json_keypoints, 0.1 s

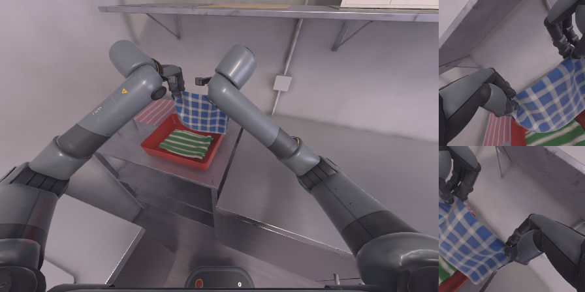R 649 -16 299, 34 1 -94, 94 4 34, 0, tips 17 34 123, 24 50 125, 6 51 125, -13 48 121. L 668 152 301, 33 -8 -94, -91 23 -34, 0, tips 17 -36 124, 24 -52 125, 6 -50 126, -13 -48 121. Base. Head 0 46. Camera 131 0 558, 70 0 -72, 0 -100 0
{"right": {"points": [607.6, -17.0, 412.2, 639.2, -16.1, 296.0, 658.0, -15.4, 302.9], "thumb": [17.2, 34.4, 123.2], "index": [23.7, 49.8, 124.7], "middle": [5.6, 51.1, 124.5], "ring": [-12.6, 47.6, 121.2]}, "left": {"points": [627.7, 161.2, 413.4, 658.6, 154.1, 297.2, 676.8, 149.5, 304.1], "thumb": [16.7, -35.6, 123.9], "index": [23.9, -52.0, 125.2], "middle": [5.6, -50.4, 126.1], "ring": [-12.6, -47.5, 121.3]}, "base": [0.0, 0.0, 0.000], "head": [0.002, 0.800]}

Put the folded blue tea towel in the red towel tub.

{"right": {"points": [613.8, -7.3, 412.1, 645.4, -7.0, 295.8, 664.2, -6.6, 302.7], "thumb": [21.4, 67.7, 107.9], "index": [21.6, 27.9, 113.4], "middle": [5.6, 41.0, 118.6], "ring": [-13.1, 48.0, 121.2]}, "left": {"points": [637.6, 170.9, 413.7, 668.4, 163.2, 297.5, 686.5, 158.3, 304.4], "thumb": [22.0, -72.4, 105.8], "index": [22.0, -30.7, 115.0], "middle": [5.6, -36.6, 118.5], "ring": [-12.1, -47.4, 121.2]}, "head": [0.005, 0.799]}
